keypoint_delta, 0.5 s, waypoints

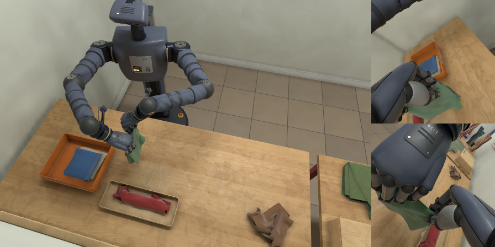R -275 960 481, 0 100 0, 100 0 -8, 0, tips 14 37 125, 21 51 126, 4 52 126, -13 47 122, -28 49 110. L -264 960 592, 0 100 1, 100 0 -7, 0, tips 15 -39 125, 22 -55 125, 3 -51 127, -12 -47 122, -27 -49 110. Base. Camera 1219, -1 85 53, 100 1 0

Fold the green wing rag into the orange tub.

R499500500496500500505500500t502519493i499488496m501495498r500500500l500501500 L499500500500500501500500500t501483494i499507497m502507496r500501500l499500500 B583490358
